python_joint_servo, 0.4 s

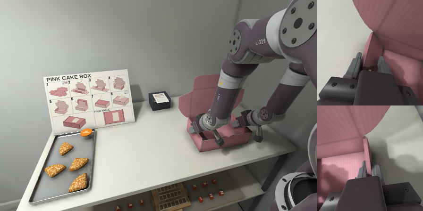R joints -11 50 53 69 16 -34 -4, 545 -128 903, 66 -3 -75, -4 -100 0, 13. L joints -13 50 45 75 12 -30 7, 551 98 919, 64 -4 -77, 7 -99 11, 45. Torso joints 877. Base. Camera 33 424 1418, 82 -22 -53, -26 -96 -1
right.servo_j([-0.198, 0.875, 0.918, 1.207, 0.285, -0.591, -0.064])
right.gripper.move(0.013)
left.servo_j([-0.231, 0.879, 0.783, 1.310, 0.209, -0.530, 0.116])
left.gripper.move(0.045)
torso.move(0.877)
base.move(0.000, 0.000, 0.000)

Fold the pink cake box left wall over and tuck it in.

right.servo_j([-0.195, 0.880, 0.920, 1.201, 0.259, -0.592, -0.053])
right.gripper.move(0.007)
left.servo_j([-0.247, 0.953, 0.772, 1.268, 0.280, -0.590, -0.063])
left.gripper.move(0.043)
